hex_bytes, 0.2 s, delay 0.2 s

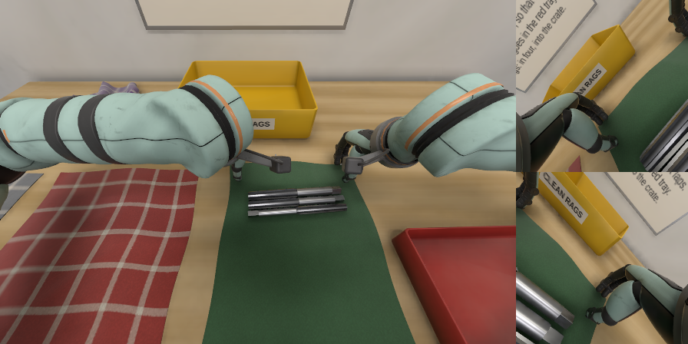R 168 282 240, -1 100 2, 0 -2 100, 30, tips 12 18 105, 18 61 106, 3 61 105. L -37 281 242, 0 100 3, 0 3 -100, 30, tips 12 -18 105, 18 -60 106, 3 -61 105. Base. Head 0 28. Camera 298, 0 77 63, 100 0 0

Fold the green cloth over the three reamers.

7FE7F9817800800800A0A8008008008008008008008008007FE802808800800800A20800800800800800800800800800800800800800800
